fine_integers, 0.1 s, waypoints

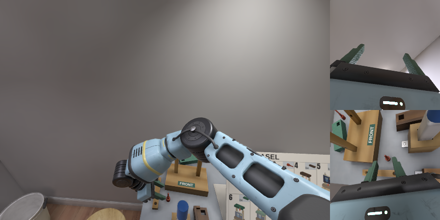R 460 -175 70, -11 -64 -76, -95 29 -11, 40. L 699 308 776, 99 -16 -2, 14 93 -33, 110. Base. Camera 118 -37 655, 81 -36 -46, -41 -91 0
45971,-17489,6974,14752,-20882,6734,4003,69933,30833,77619,-1439,15974,-3896,11000,0,0,0

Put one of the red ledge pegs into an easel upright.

45687,-17222,5726,16592,-19249,6069,4003,69862,30841,77661,-1377,15938,-3899,11000,-44,11,2
